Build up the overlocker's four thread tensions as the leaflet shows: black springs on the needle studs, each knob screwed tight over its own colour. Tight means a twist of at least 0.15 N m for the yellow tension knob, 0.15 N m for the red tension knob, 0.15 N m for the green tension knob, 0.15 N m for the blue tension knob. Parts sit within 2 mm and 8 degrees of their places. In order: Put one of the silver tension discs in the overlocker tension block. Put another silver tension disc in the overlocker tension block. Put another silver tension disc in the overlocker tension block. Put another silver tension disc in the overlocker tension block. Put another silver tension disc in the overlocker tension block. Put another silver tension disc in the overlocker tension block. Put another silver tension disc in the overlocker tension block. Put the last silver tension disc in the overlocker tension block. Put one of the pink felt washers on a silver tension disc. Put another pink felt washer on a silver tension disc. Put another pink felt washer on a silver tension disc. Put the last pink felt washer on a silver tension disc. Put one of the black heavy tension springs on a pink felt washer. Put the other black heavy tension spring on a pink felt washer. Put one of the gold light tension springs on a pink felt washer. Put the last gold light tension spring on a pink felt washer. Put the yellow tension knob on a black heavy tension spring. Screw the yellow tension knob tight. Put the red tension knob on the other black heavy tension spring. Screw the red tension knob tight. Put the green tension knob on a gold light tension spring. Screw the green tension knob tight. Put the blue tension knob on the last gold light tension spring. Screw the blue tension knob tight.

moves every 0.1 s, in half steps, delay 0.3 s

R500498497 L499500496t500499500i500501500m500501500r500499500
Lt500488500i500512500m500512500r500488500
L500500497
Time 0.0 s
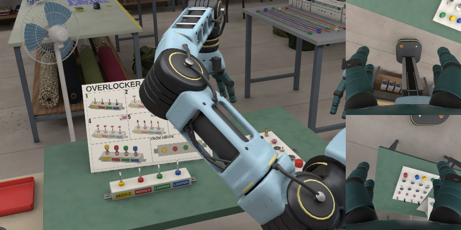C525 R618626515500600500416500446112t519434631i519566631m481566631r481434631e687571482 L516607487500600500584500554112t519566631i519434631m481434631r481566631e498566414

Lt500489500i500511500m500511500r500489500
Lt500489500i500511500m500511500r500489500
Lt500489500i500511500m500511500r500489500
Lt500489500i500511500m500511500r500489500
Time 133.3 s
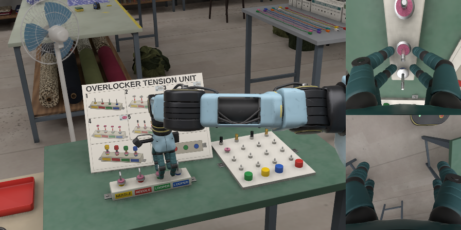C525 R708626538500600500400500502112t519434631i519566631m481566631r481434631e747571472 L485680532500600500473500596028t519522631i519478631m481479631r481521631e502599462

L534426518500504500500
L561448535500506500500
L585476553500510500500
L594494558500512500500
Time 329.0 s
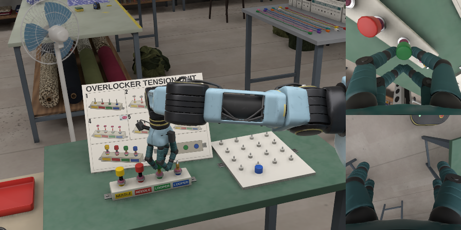C525 R708626538500600500400500502112t519434631i519566631m481566631r481434631e747571472 L484674527500600500565500576017t519518630i519484631m481495630r481505630e504593458

L497498495502544499500
L497498495500536500500
L498498497500526500500
L499498498500520500500
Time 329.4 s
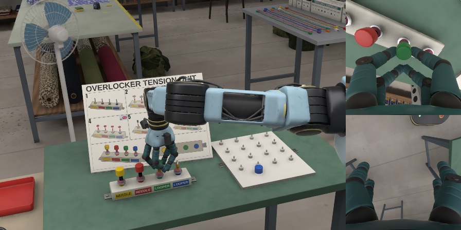C525 R708626537500600500400500502112t519434631i519566631m481566631r481434631e747571472 L483674526500600500583500555017t519517630i519484631m481495630r481505630e504593457

L500498497500518500500
L500498497501518502500
L500498497501516502500
L500498497500516500500
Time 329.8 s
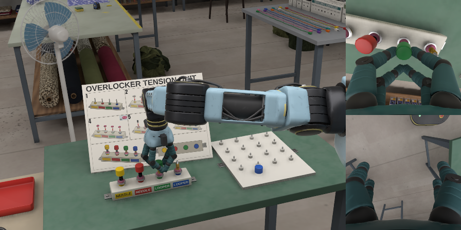C525 R708626537500600500400500502112t519434631i519566631m481566631r481434631e747571472 L482674526500600500591500540017t519517630i519484631m481495630r481505630e504593457

L499496498500516500500
L499498498502518499500
L499498498502518499500
L500498497500518500500
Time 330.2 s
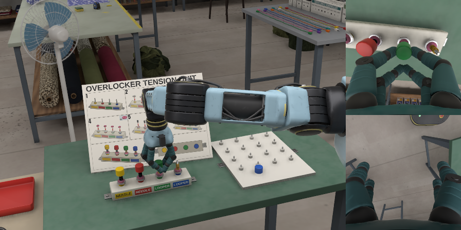C525 R708626538500600500400500502112t519434631i519566631m481566631r481434631e747571472 L482674526500600500595500532017t519517630i519484631m481495630r481505630e504593457

L500498497500516500500
L500498497500514500500
L500498497500512500500
L502496499500512500500
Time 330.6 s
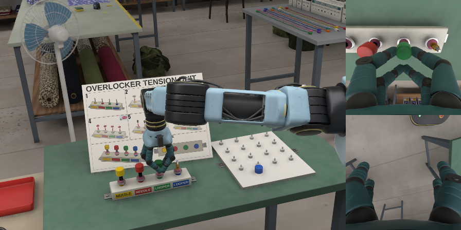C525 R708626537500600500400500502112t519434631i519566631m481566631r481434631e747571472 L481674526500600500597500524017t519517630i519484631m481495630r481505630e504593457

L502498499501512502500
L502498499503512500500
L500498497502512499500i501534480
L502496499500510500500i501534480
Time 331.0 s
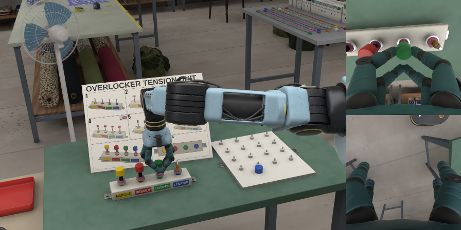C525 R708626538500600500400500502112t519434631i519566631m481566631r481434631e747571472 L481674526500600500598500518017t520517630i519484631m481495630r481505630e504593457

L502496499500508500500i501534480
L502498499500506500500i502534480
L503498498500500500500i502534480
Li502534480
